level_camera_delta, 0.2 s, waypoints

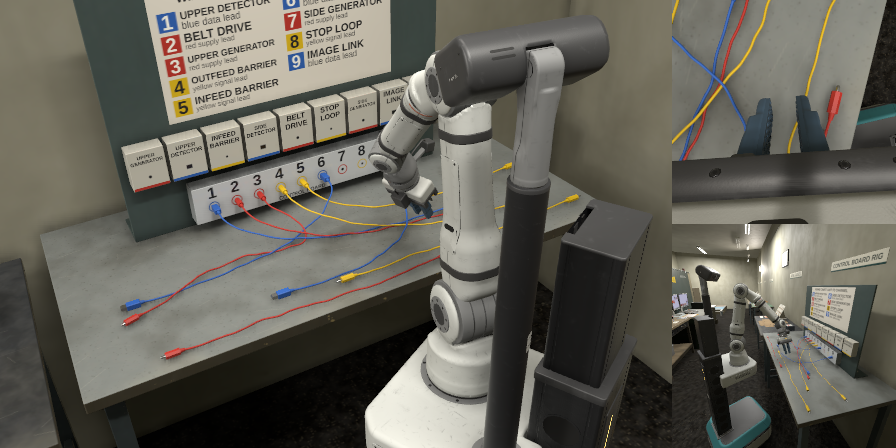R 153 832 1332, 36 86 35, 71 0 -71, 21. Base. Camera 936, -3 54 84, 100 6 0

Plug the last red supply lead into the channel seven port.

R509514469499519500500 B500500500
